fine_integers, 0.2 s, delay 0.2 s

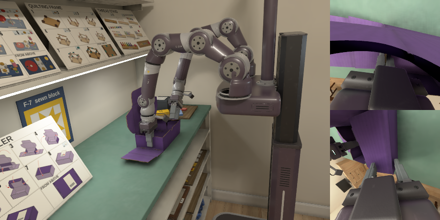R 410 -55 83, 0 60 -80, 1 -80 -60, 52. L 462 161 27, 1 0 -100, -2 -100 0, 7. Base. Camera -45 1172 561, 36 -88 -31, -93 -36 -8
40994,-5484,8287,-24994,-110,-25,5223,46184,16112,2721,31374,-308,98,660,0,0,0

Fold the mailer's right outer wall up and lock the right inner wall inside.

40685,-4446,7375,-26622,217,44,5212,46180,16021,2537,31342,-309,107,95,-6,5,1
